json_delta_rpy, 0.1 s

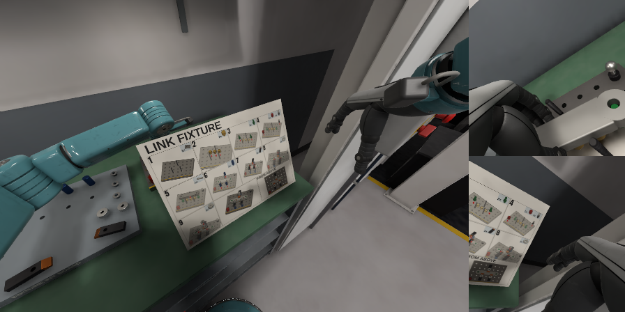R 406 -208 278, 0 0 -100, 100 0 0, 96, tips 15 -12 123, 21 106 124, 4 106 125. L 607 269 69, 4 -7 -100, -67 -74 2, 34, tips 14 -22 124, 22 -69 126, 4 -74 125. Base. Camera 162 2 476, 72 2 -69, 3 -100 0

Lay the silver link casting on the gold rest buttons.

{"left": {"position": {"x": -0.3, "y": 0.0, "z": -3.4}, "rotation": {"roll": -0.2, "pitch": -0.3, "yaw": 0.0}, "grip": 0.20}}
